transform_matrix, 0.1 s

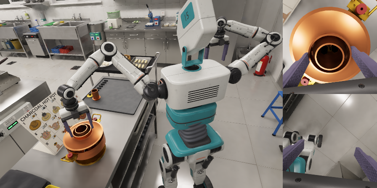R 299 -308 329, 0 0 -100, 0 -100 0, 128. L 58 648 187, 1 0 -100, 28 -96 0, 103. Base. Camera -675 431 859, 81 -15 -57, -24 -97 -8
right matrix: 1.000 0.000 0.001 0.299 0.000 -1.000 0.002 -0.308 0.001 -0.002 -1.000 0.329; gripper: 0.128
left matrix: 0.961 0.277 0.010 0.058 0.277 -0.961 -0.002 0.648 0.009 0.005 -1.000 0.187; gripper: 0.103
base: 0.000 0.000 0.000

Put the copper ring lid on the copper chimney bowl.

right matrix: 1.000 0.000 0.001 0.299 0.000 -1.000 0.002 -0.309 0.001 -0.002 -1.000 0.329
left matrix: 0.961 0.276 0.011 0.058 0.277 -0.961 -0.002 0.648 0.010 0.005 -1.000 0.182; gripper: 0.093
